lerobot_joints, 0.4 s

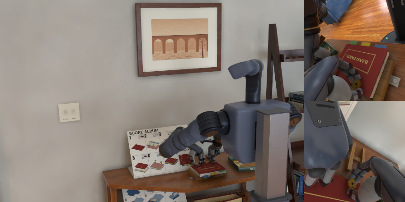R joints 35 12 -61 103 1 -97 71, 497 -10 68, 1 0 -100, 98 -20 1, 18, tips 14 31 124, 24 64 125, 7 63 125, -10 42 56, -22 42 51. L joints 49 26 -55 76 89 -90 -85, 493 100 69, 0 -1 -100, 55 83 0, 18, tips 16 -27 124, 24 -59 126, 7 -61 125, -10 -43 56, -22 -41 51. Torso joints 730. Base. Camera -1315 902 886, 94 -27 -20, -28 -96 -3
{"right_j1.pos": 34.6, "right_j2.pos": 12.1, "right_j3.pos": -61.3, "right_j4.pos": 102.6, "right_j5.pos": 0.5, "right_j6.pos": -96.9, "right_j7.pos": 71.1, "right_grip.pos": 18, "right_thumb_x.pos": 13.7, "right_thumb_y.pos": 30.8, "right_thumb_z.pos": 124.2, "right_index_x.pos": 23.6, "right_index_y.pos": 63.9, "right_index_z.pos": 125.2, "right_middle_x.pos": 6.6, "right_middle_y.pos": 62.7, "right_middle_z.pos": 125.3, "right_ring_x.pos": -10.5, "right_ring_y.pos": 41.9, "right_ring_z.pos": 56.1, "right_little_x.pos": -22.0, "right_little_y.pos": 41.7, "right_little_z.pos": 51.0, "left_j1.pos": 48.9, "left_j2.pos": 26.2, "left_j3.pos": -54.6, "left_j4.pos": 76.4, "left_j5.pos": 88.7, "left_j6.pos": -89.8, "left_j7.pos": -85.3, "left_grip.pos": 18, "left_thumb_x.pos": 15.5, "left_thumb_y.pos": -27.4, "left_thumb_z.pos": 123.7, "left_index_x.pos": 24.2, "left_index_y.pos": -59.4, "left_index_z.pos": 125.8, "left_middle_x.pos": 6.6, "left_middle_y.pos": -60.7, "left_middle_z.pos": 124.9, "left_ring_x.pos": -10.0, "left_ring_y.pos": -43.3, "left_ring_z.pos": 55.9, "left_little_x.pos": -21.7, "left_little_y.pos": -41.3, "left_little_z.pos": 51.1, "t1.pos": 730.2, "forward.pos": 0.0, "left.pos": 0.0, "turn_left.pos": 0.0}

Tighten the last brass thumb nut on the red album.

{"right_j1.pos": 34.8, "right_j2.pos": 12.0, "right_j3.pos": -61.5, "right_j4.pos": 102.3, "right_j5.pos": 0.8, "right_j6.pos": -96.8, "right_j7.pos": 70.6, "right_grip.pos": 22, "right_thumb_x.pos": 13.9, "right_thumb_y.pos": 28.6, "right_thumb_z.pos": 124.4, "right_index_x.pos": 23.8, "right_index_y.pos": 66.6, "right_index_z.pos": 125.7, "right_middle_x.pos": 7.1, "right_middle_y.pos": 65.2, "right_middle_z.pos": 126.0, "right_ring_x.pos": -10.4, "right_ring_y.pos": 41.1, "right_ring_z.pos": 56.1, "right_little_x.pos": -21.6, "right_little_y.pos": 41.7, "right_little_z.pos": 50.8, "left_j1.pos": 48.8, "left_j2.pos": 26.2, "left_j3.pos": -54.5, "left_j4.pos": 76.4, "left_j5.pos": 88.6, "left_j6.pos": -89.6, "left_j7.pos": -84.9, "left_grip.pos": 22, "left_thumb_x.pos": 15.5, "left_thumb_y.pos": -25.0, "left_thumb_z.pos": 123.9, "left_index_x.pos": 24.4, "left_index_y.pos": -61.9, "left_index_z.pos": 125.9, "left_middle_x.pos": 6.6, "left_middle_y.pos": -63.2, "left_middle_z.pos": 125.1, "left_ring_x.pos": -10.3, "left_ring_y.pos": -42.8, "left_ring_z.pos": 56.0, "left_little_x.pos": -21.0, "left_little_y.pos": -40.5, "left_little_z.pos": 52.0, "t1.pos": 730.2, "forward.pos": -0.1, "left.pos": 0.0, "turn_left.pos": 0.0}
